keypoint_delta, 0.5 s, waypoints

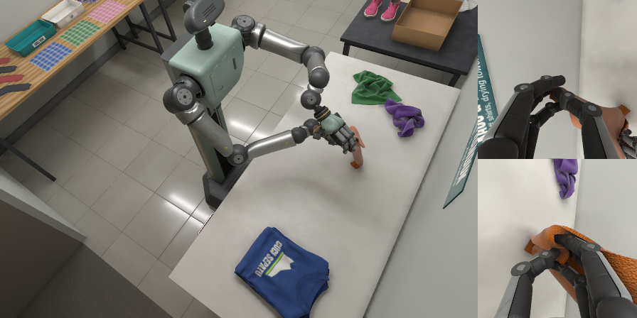R 357 1288 876, 81 59 6, 59 -79 -16, 1, tips 0 -4 143, 23 2 145, 0 15 148, -23 -10 141. L 277 1032 665, 56 56 -61, -40 83 39, 0, tips 0 1 142, 23 3 142, 0 -16 150, -23 9 141. Base. Camera 2266, -12 84 53, 99 14 0

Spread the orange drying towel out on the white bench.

R443482514482517461478527459t500517490i500490495m500481493r500499500 L512506530505492497504492498t500484490i500500499m500524490r500498500 B500500500
